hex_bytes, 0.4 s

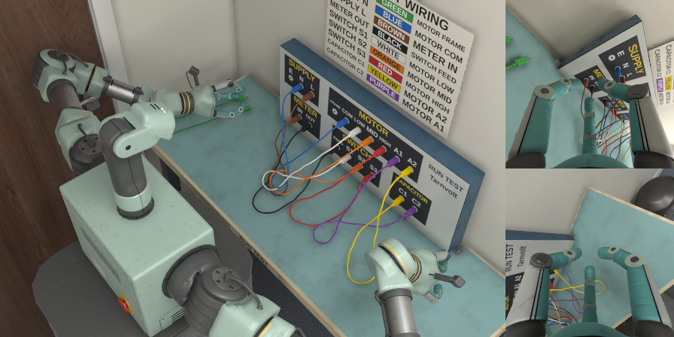R 346 1211 764, 54 77 35, -64 64 -43, 29, tips 0 -23 146, 20 12 146, -20 11 146. L -77 1249 1383, 87 27 41, 25 -96 10, 29, tips 0 23 147, 19 -11 146, -20 -11 147. Base. Camera 1411, -2 75 67, 100 3 0

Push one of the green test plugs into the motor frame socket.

7FB7FF7FF800800800CB4800800800800800800800800800B57532926ABA79B82FCAD800800800800800800800800800800800800
